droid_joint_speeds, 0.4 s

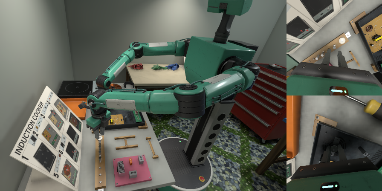R joints 82 16 -111 62 95 -66 106, 704 -106 25, -1 1 -100, -87 -50 0, 24. L joints 87 25 -106 64 95 -73 -7, 735 202 95, 0 0 -100, -71 -71 0, 24. Torso joints 683. Base. Camera 724 765 661, -27 -82 -50, -96 24 12

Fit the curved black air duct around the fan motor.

[0.01, 0.01, 0.01, 0.02, 0.01, -0.01, 0.00, 0.68, 0.00, 0.01, 0.00, 0.01, 0.00, 0.00, 0.01, 0.78, 0.001, 0.000, 0.000, 0.000]
